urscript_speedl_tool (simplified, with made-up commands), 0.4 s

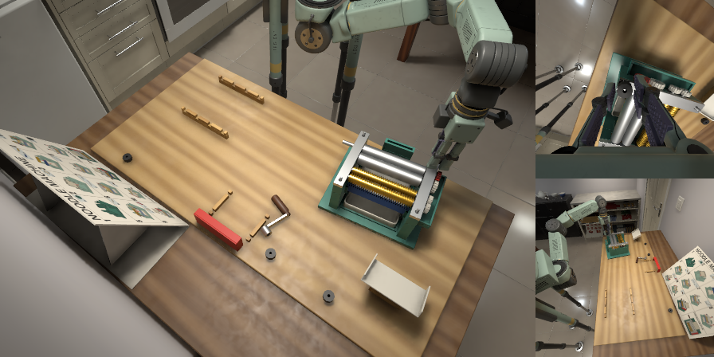R 358 636 473, 0 100 0, -19 0 -98, 30. Base. Camera 795, -3 83 55, 100 3 0

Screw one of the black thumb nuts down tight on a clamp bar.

speedl(in_tool([0.001, 0.000, -0.001, -0.01, 0.00, -1.17]), a=5)
rq_move(223)
set_base([0.000, 0.000, 0.000])
